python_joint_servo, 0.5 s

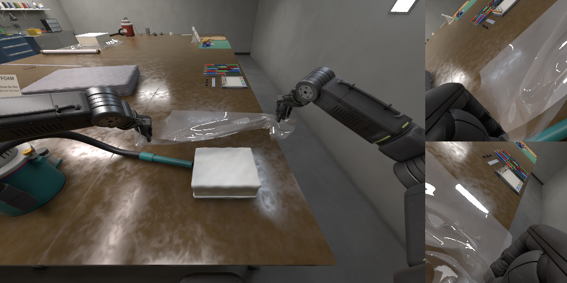R joints 86 51 -72 91 63 -75 39, 624 -267 241, 1 0 -100, 100 -1 1, 0, tips 12 32 106, 16 43 106, 4 42 107, -11 39 102, -23 40 92. L joints 126 58 -122 119 71 -62 66, 519 226 231, 1 1 -100, -100 1 -1, 0, tips 13 -31 106, 14 -41 105, 4 -40 106, -11 -38 102, -23 -40 92. Torso joints 752. Base. Head 0 43. Camera 137 0 567, 73 0 -68, 0 -100 0
right.servo_j([1.494, 0.895, -1.251, 1.587, 1.108, -1.315, 0.687])
right.gripper.move(0.000)
right.move_thumb(0.012, 0.032, 0.106)
right.move_index(0.016, 0.043, 0.106)
right.move_middle(0.004, 0.042, 0.107)
right.move_ring(-0.011, 0.039, 0.102)
right.move_little(-0.023, 0.040, 0.092)
left.servo_j([2.191, 1.019, -2.123, 2.085, 1.238, -1.079, 1.145])
left.gripper.move(0.000)
left.move_thumb(0.013, -0.031, 0.106)
left.move_index(0.014, -0.041, 0.105)
left.move_middle(0.004, -0.040, 0.106)
left.move_ring(-0.011, -0.038, 0.102)
left.move_little(-0.023, -0.040, 0.092)
torso.move(0.752)
base.move(0.000, 0.000, 0.000)
head.move(0.000, 0.750)

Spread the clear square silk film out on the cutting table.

right.servo_j([1.686, 1.062, -1.468, 1.811, 1.221, -1.284, 0.796])
right.move_thumb(0.014, 0.054, 0.098)
right.move_index(0.016, 0.031, 0.102)
right.move_middle(0.004, 0.034, 0.103)
left.servo_j([2.248, 1.086, -2.109, 2.248, 1.245, -1.167, 1.211])
left.move_thumb(0.014, -0.052, 0.097)
left.move_index(0.016, -0.030, 0.101)
left.move_middle(0.004, -0.034, 0.103)
left.move_little(-0.023, -0.041, 0.092)
torso.move(0.753)
head.move(0.003, 0.750)
